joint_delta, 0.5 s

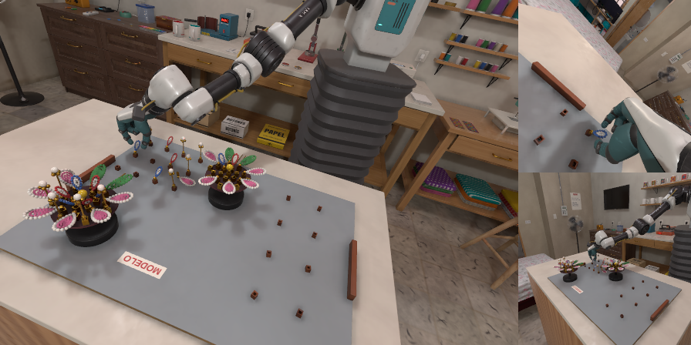R joints 37 34 35 -14 -75 81, 411 -674 49, -11 -3 -99, -18 -98 5, 13, tips 15 27 124, 15 67 126, 7 44 74, -10 41 66, -21 39 59. Torso joints 459. Base. Camera 1015 -361 475, -80 5 -60, -7 98 16

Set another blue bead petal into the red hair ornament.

R502499496498502500493t500504500i500494500m500500500r500500499l500500499 B500500500
